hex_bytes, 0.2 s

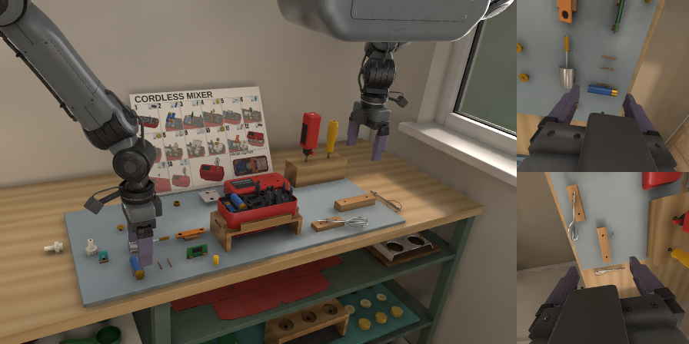R 321 441 1088, 0 100 0, -46 0 89, 94. L -210 572 760, 0 100 0, 45 0 -89, 81. Base. Camera 642, 3 44 90, 100 -7 0

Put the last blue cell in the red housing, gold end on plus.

8008008008008008000007A280584B800800800221800800800
